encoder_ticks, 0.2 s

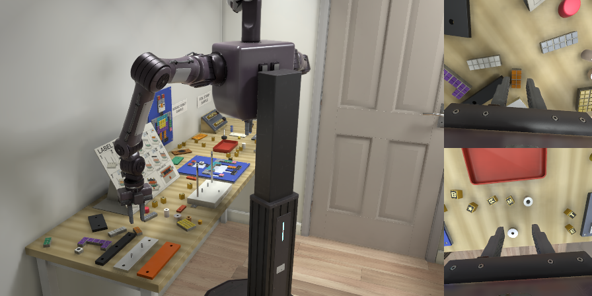R joints 71 61 -93 84 -69 -7 81, 473 -378 112, 0 0 -100, 51 -86 0, 47. L joints 70 122 -134 112 -28 -9 -119, 71 503 53, 0 0 -100, -17 -99 0, 28. Torso joints 900. Base. Camera -1095 1026 766, 74 -58 -34, -61 -79 1
2860,2746,987,3005,1260,1971,2972,47,2846,3433,519,3325,1727,1944,692,28,900,0,0,2048

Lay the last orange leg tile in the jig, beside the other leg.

2860,2746,987,3005,1259,1971,2972,47,2849,3428,514,3322,1729,1943,699,25,900,0,0,2048
